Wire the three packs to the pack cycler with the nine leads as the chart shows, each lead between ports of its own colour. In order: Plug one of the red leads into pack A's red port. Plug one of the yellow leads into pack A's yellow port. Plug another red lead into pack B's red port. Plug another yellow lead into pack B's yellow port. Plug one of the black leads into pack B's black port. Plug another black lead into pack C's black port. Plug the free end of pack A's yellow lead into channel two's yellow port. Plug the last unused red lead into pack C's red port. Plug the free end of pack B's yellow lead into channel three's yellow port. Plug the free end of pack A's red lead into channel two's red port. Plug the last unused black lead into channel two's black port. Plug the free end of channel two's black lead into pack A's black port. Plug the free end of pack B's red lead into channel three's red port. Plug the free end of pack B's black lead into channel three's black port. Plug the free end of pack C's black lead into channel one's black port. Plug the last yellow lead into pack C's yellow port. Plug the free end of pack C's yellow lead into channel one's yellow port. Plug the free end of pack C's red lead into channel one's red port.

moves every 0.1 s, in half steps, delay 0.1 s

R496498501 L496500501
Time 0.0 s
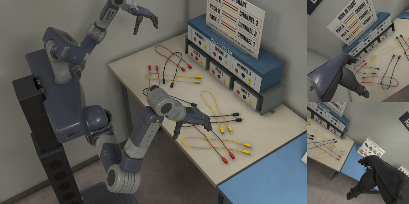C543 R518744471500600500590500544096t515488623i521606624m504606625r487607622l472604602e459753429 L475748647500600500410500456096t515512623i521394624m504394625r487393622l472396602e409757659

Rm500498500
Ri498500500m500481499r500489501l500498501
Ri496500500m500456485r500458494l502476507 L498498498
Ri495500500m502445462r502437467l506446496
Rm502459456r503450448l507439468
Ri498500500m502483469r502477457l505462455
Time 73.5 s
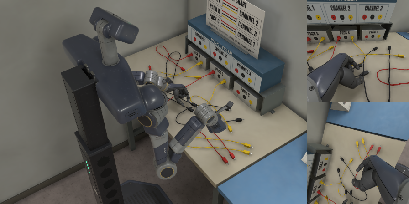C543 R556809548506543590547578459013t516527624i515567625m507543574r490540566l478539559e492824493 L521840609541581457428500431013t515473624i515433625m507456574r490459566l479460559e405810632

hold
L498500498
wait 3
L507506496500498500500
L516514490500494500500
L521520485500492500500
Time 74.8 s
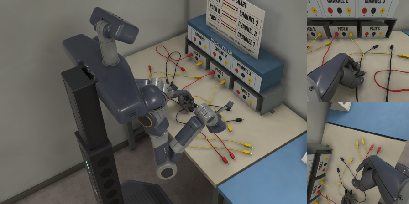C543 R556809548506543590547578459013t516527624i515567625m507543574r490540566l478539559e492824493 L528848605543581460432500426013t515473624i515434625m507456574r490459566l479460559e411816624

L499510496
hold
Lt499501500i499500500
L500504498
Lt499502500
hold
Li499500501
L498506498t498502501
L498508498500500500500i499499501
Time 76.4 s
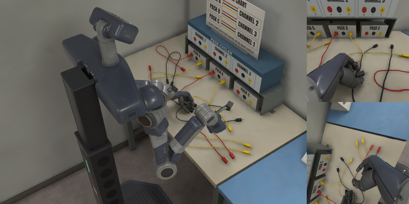C543 R556809548506543590547578459013t516527624i515567625m507543574r490540566l478539559e492824493 L528849605544580460432500426010t516471625i516436626m507456574r490459566l479460559e411817623

L500500498t499497499i500509499
Lt499500499i501509499
Li501509499
Li501509499
L497490497t500495499i501507498
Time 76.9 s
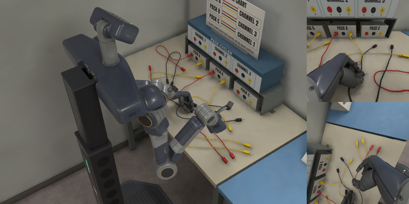C543 R556809548506543590547578459013t516527624i515567625m507543574r490540566l478539559e492824493 L528849605544580460432501426008t515473624i516443627m507456575r490459566l479460559e411817623

L498478498t501486497i503514495m500500497r500500498l500500499
L501456504498496500500t502479494i504520491r500500497l500500497
L504436509496492501500t502478494i504521491m500500497
L510422516494484501500t501482495i503518493m500500497r500500497l501499498
L513418522493478504500t500488497i502512496m500500497r500500497l501499498e551522464
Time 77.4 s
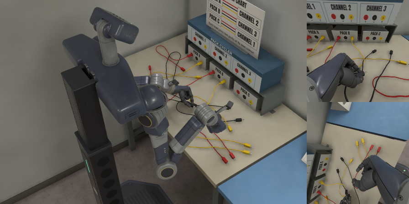C543 R556809548506543590547578459013t516527624i515567625m507543574r490540566l478539559e492824493 L529838607545580460436498423004t516470624i516445626m507456571r490460563l479460557e413818622

L512418524489476505500m500500497l501499498e564506502
L513414528489474505500t500490498i502513496m500500497r500500497l500500498e573480559
L516408533489470505500t500488497i503515495m500500497l500500498e588464578
L524412544484462504500t500486496i503518493m500500497r500499497l500500498e596462560
L533426554480454503500t501484495i503518493m500500497l500499498e595458546
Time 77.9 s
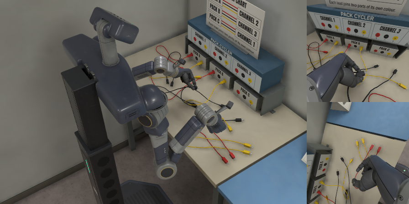C543 R556809548506543590547578459013t516527624i515567625m507543574r490540566l478539559e492824493 L534814615551578465458487410004t515469624i517445626m507456566r490459559l479459553e431816628

L543454572474444504500t501482494i503519492m500500497r500499498l500499498e586456536
L551482589470434503500t502480493i504521491m500499498r500499498e575460522
L552510591469434501500e557472507
L545532582473440500500t504481494r500498499e542484497
L535564564479450499500e519502485
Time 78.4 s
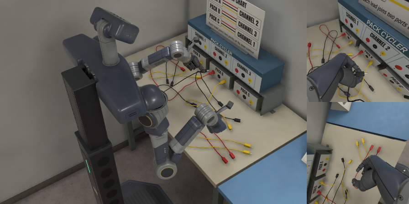C543 R556809548506543590547578459013t516527624i515567625m507543574r490540566l478539559e492824493 L548809637566572478512461409003t513468624i517446626m507455563r490458556l478458551e453806636

L525594548483462498500e501516477
L520610541487468497500e493520477
L519610537489470496500e497516480
L522590534491478498500
L525562529493486497500
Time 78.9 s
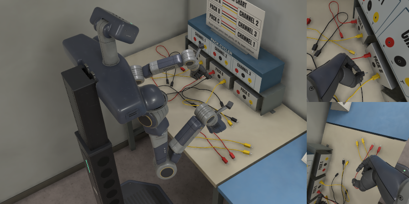C543 R556809548507543590547578459013t516527624i515567625m507543574r490540566l478539559e492824493 L556834650572569491541447425003t514469624i516446626m507455563r490457556l478458551e456808631

L526534525498492498500
L525514519
L517502512
L508500506t504483495i503518493
Lt504488497i502512495
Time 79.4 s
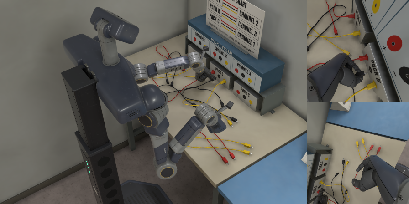C543 R556809548506543590547578459013t516527624i515567625m507543574r490540566l478539559e492824493 L563841656573568493544446429003t514469624i516446626m507455563r490457556l478458551e461805630

Lt504491498i502511497
Lt503490498
Lt501490497i502511496
hold
hold
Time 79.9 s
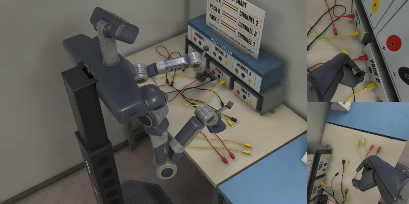C543 R556809548506543590547578459013t516527624i515567625m507543574r490540566l478539559e492824493 L563841656573568493544446428004t516470625i516446626m507455563r490457556l478458551e461805630

hold
hold
L501500504498502502500
L504500507497504505500
L504500509495504505500
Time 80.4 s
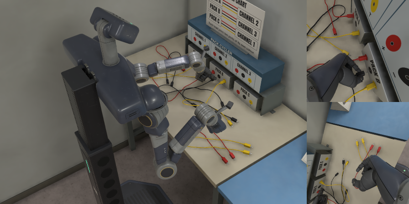C543 R556809548506543590547578459013t516527624i515567625m507543574r490540566l478539559e492824493 L563841657572569492544446428004t516469624i516445626m507455563r490457556l478458551e462805631

L502502508495504505500
L504500507
L506498507
L508498506
L507498505
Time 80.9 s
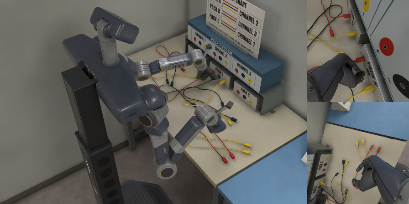C543 R556809548506543590547578459013t516527624i515567625m507543574r490540566l478539559e492824493 L565842659570571488544445429004t516469624i516445626m507455563r490457556l478458551e465802632

L505498503
hold
Lt502489497i502513495
Lt502487497i502515495
Lt503485496i503517494
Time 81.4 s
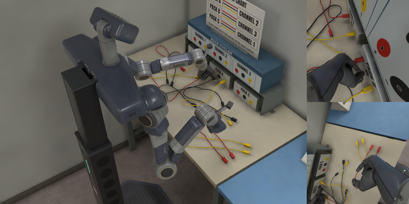C543 R556809548506543590547578459013t516527624i515567625m507543574r490540566l478539559e492824493 L566842659570571488544445429004t515469624i516445626m507455563r490457556l478458551e466801632

Lt503483495i503519493
Lt503481494i504521491
hold
L502498500500498500500t504477492i505524489
L505496497500488502500t504474490i505526487
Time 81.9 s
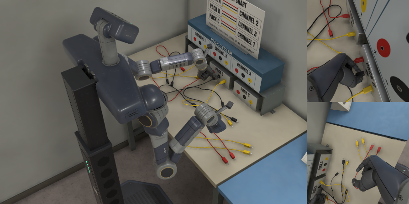C543 R556809548506543590547578459013t516527624i515567625m507543574r490540566l478539559e492824493 L566842659570571489544445429004t515469624i516446626m507455563r490457556l478458551e466801632

L509494496498478502500i505527487
L512494497498476502500
L515494501500478502500
L511494502501480504500
L511492504500482502500
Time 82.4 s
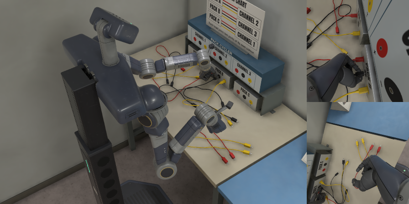C543 R556809548506543590547578459013t516527624i515567625m507543574r490540566l478539559e492824493 L568842659568573501559447439002t513467624i516445626m507455563r490457556l478458551e472798630

L512494508500488500500t507476491
L512492508
L513494505t510477492
L515496503
L515498503
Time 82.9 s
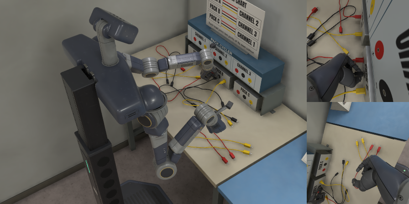C543 R556809548506543590547578459013t516527624i515567625m507543574r490540566l478539559e492824493 L568841660566575505564447444001t510466623i516444627m507455563r490457556l478458551e476794629

L513500503t511477492
L509498504
L508498508
L510496508t512477491
L512494508
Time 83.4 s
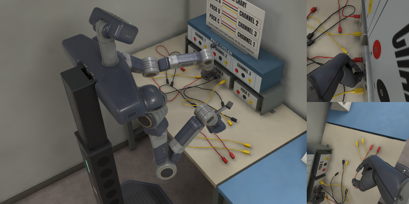C543 R556809547506543590547578459013t516527624i515567625m507543574r490540566l478539559e492824493 L569841660566575505563447444002t511466623i517445627m507455563r490457556l478458551e477794628

L513494505
L515494505t506477491i505529486
L515498505
L515500505502502498500
L506500501501510496500
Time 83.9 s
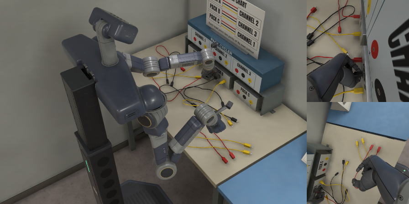C543 R556809548506543590547578459013t516527624i515567625m507543574r490540566l478539559e492824493 L570841661566575505564447444000t508465623i516444627m507455563r490457556l478458551e478793628

L497500497501516494500t510478492e473518514
L490500494501516496500
L488500492501516496500
L490500490
hold
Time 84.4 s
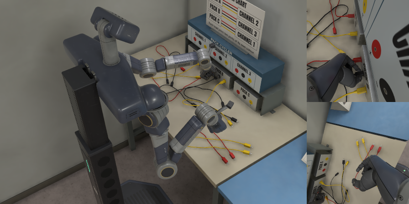C543 R556809548506543590547578459013t516527624i515567625m507543574r490540566l478539559e492824493 L569841660569572497554446436002t512466624i517444627m507455563r490457556l478458551e472797631

L492498494
L492498494t504476490
L497496497500500500500
hold
L495498497
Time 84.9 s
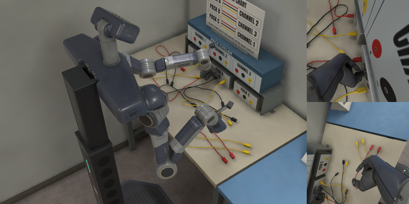C543 R556809548506543590547578459013t516527624i515567625m507543574r490540566l478539559e492824493 L569841660569572497554446436002t513466623i517444627m507455563r490457556l478458551e472797631

hold
L498498498
Lt504476491
hold
hold
L498498498
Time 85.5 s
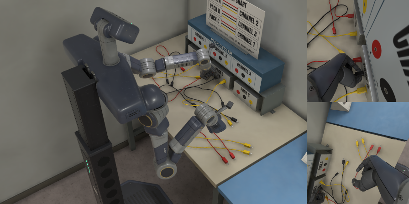C543 R556809548506543590547578459013t516527624i515567625m507543574r490540566l478539559e492824493 L569841660569572497554446436002t512466623i517444627m507455563r490457556l478458551e472797631

hold
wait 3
L495498497t502486496i502517494
L492498494t500499500i500502500
L490498490t500501500i500499500
Lt500502500i501498500
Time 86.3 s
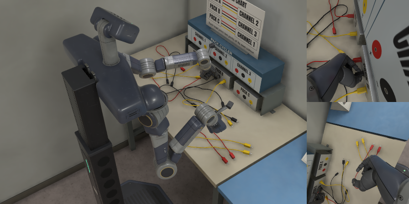C543 R556809548506543590547578459013t516527624i515567625m507543574r490540566l478539559e492824493 L569841660569572497554446436003t512467624i516443627m507455563r490457556l478458551e471797631

Lt499503499i500497499
Lt500507500i499492499m500500502r500501502l500501501
Lt502506500i499489498m500502504r500502504l500501504
Lt503502501i499492499m500501507r500504505l500501503
Li499497500m500500505r500502506l501501505
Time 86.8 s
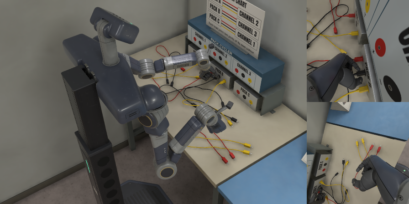C543 R556809548506543590547578459013t516527624i515567625m507543574r490540566l478539559e492824493 L568841659569572497554446436014t512474624i516435626m507456565r490458558l478459552e471798631

Lm500500503r500500504l500500503
Lm500500502r500499503l500500503
Lt501500500i500501500m499500502r500500502
L494496501m499500502r500500502
L488488501m500500502r500500502l501500501
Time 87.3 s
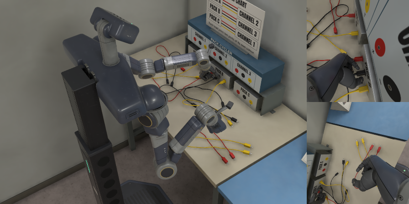C543 R556809548506543590547578459013t516527624i515567625m507543574r490540566l478539559e492824493 L568841659569572497554446436014t515473624i515433626m506456571r490460564l478460558e471798631

L478480501500502500500m500500502l501501502
L469470499500504502500m500500502
L463468500504516501500m500500502
L462474503513540501500
L458482505519560502500
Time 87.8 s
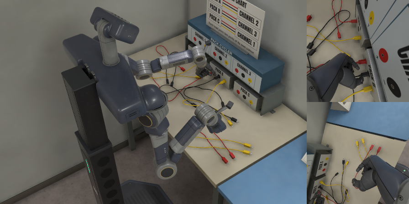C543 R556809548506543590547578459013t516527624i515567625m507543574r490540566l478539559e492824493 L562835659569573494551447432014t515473624i515433626m506457574r490460566l479461560e465801633

L458486505523570501500e429522520
L458488505524576499500e424520519
L454486504524578497500e425518513
L451484503523578493500e426516509
L449484501523578491500
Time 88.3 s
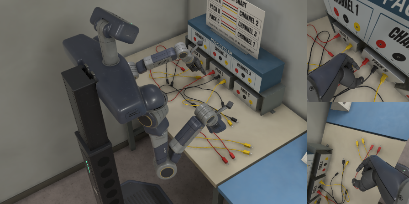C543 R556809548506543590547578459013t516527624i515567625m507543574r490540566l478539559e492824493 L550831660556576468495465407014t515473624i515433626m506457574r490460566l479461560e445808637

L447484502520580489500
L449482503520580487500
L452484505519578483500
L453486502516578482500
L457486502514570482500
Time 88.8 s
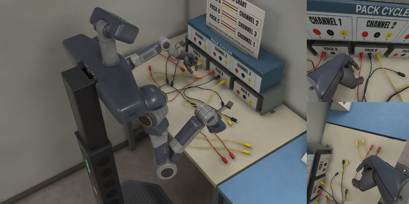C543 R556809548506543590547578459013t516527624i515567625m507543574r490540566l478539559e492824493 L534827661531580448423489437014t515473624i515433626m506457574r490460566l479461560e429808641

L467488501511554485500e495480522
L479492499506534490500
L491496498501516496500
hold
hold
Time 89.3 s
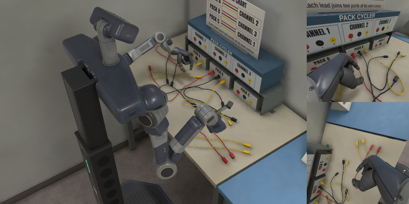C543 R556809548506543590547578459013t516527624i515567625m507543574r490540566l478539559e492824493 L528825661520581444406501467014t515473624i515433626m506457574r490460566l479461560e428805644

hold
hold
hold
L497500497
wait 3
B500498496
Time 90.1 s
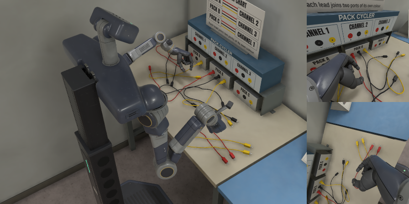C543 R556809548506543590547578459013t516527624i515567625m507543574r490540566l478539559e492824493 L527825661520581444405501467014t515473624i515433626m506457574r490460566l479461560e428805644

B501492484
B501484466
L505498493502500502500 B502477451
B502473442
B502472441
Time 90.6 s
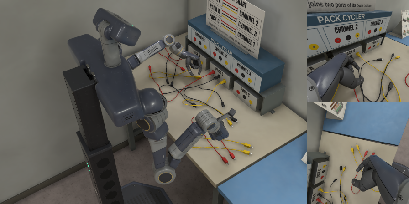C543 R560809532515543589543578455013t516527624i515567625m507543574r490540566l478539559e491824483 L542826647515581443403501476014t515473624i515433626m506457574r490460566l479461560e442805639

B502475448
B501481461
B500490478
hold
hold
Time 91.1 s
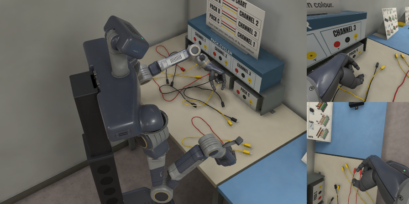C543 R564809500530543585535579449013t516527624i515567625m507543574r490540566l478539559e487824465 L566825617504581442400500493014t515473624i515433626m506457574r490460566l479461560e465805627

hold
hold
hold
hold
hold
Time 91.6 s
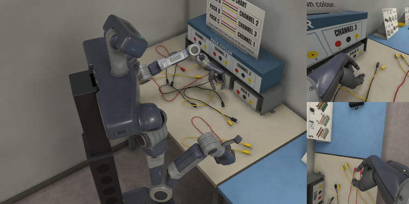C543 R564809501530543585535578448013t516527624i515567625m507543574r490540566l478539559e488824465 L566825618504581441400500493014t515473624i515433626m506457574r490460566l479461560e465805627

hold
hold
hold
L501510504
L505524511
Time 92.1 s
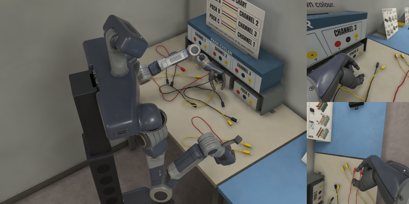C543 R564809502530543585535578448013t516527624i515567625m507543574r490540566l478539559e488824465 L566825618504581441400500493014t515473624i515433626m506457574r490460566l479461560e465805627

L513542513
L520556514
L517554511
L507540505
L500522500
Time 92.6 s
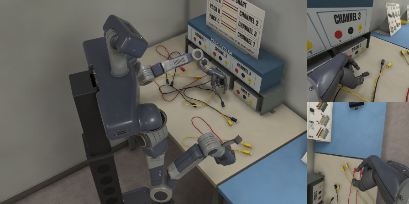C543 R564809501530543585535578448013t516527624i515567625m507543574r490540566l478539559e488824465 L570837622504581441400500493014t515473624i515433626m506457574r490460566l479461560e469805626

L498508498
hold
hold
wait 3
L500496498
hold
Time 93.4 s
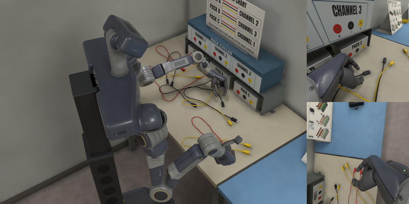C543 R564809501530543585535578448013t516527624i515567625m507543574r490540566l478539559e488824465 L570841622504581441400500493014t515473624i515433626m506457574r490460566l479461560e469806625

hold
hold
L502506489
L505512478
L507520470500502502500
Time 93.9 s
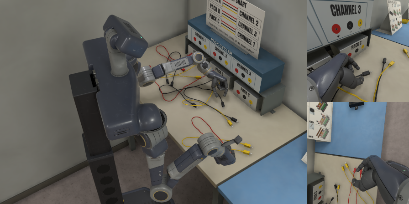C543 R564809501530543585535578448013t516527624i515567625m507543574r490540566l478539559e488824465 L571841620504581441400500493014t515473624i515433626m506457574r490460566l479461560e469806625

L508524465
L506526472
L502524481
L500520490e502502498
L498516492
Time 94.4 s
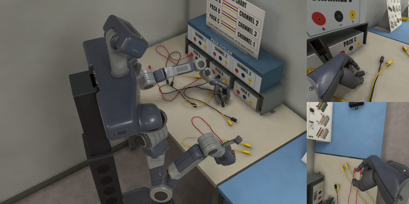C543 R564809501530543585535578448013t516527624i515567625m507543574r490540566l478539559e488824465 L572848613503581441400500494014t515473624i515433626m506457574r490460566l479461560e471808621

L499508496
hold
hold
Lt499495500i500506500
L498500498
Lt500495500i501506500
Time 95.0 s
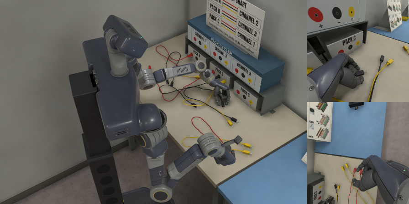C543 R564809501530543585535578448013t516527624i515567625m507543574r490540566l478539559e488824465 L573849613503581441400500494009t515470624i515437626m506457574r490460566l479461560e470808621

Lt500495500i501507500
Lt500495500i501506500
L498498498t499495500i500507500
L498490498t500496499i501506498
L498476498500498500500t500489496i502512495m500500497r500500497l500500498
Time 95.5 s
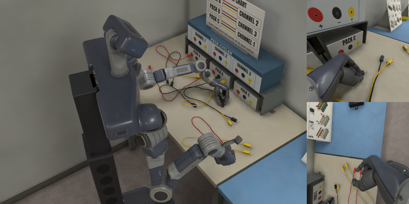C543 R564809501530543585535578448013t516527624i515567625m507543574r490540566l478539559e488824465 L572849613503581442400500494003t515467625i515442627m506457574r490460566l479461560e470808621

L500456498498490502500t501489496
L501440496497478507500t501491497i501508497m500500497r500500497l501500497
L503430495494456512500m500500497r500500497
L506424492491438514500t502489496i502511496m500500497l501499497
L508426490488428517500t502486496i502513496m500500497r500500497e495504497
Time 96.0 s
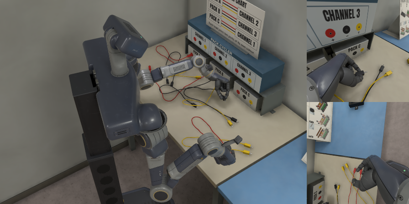C543 R564809501530543585535578448013t516527624i515567625m507543574r490540566l478539559e488824465 L574833612516579441408491463003t515467624i516443626m506456570r491460562l479461556e466810621

L509436488486422518500t502485495i503514494m500500497r500500497l500500498e511500495
L512460489483420514500t502483494i503516493m500500497l500500498e523504484
L514484489482420512500t502482494i503518493m500500497r499499497l500500498e532508476
L513498487480420513500i502518493m500500497l500499498e539504475
L513502485479420509500m500500497e548500475
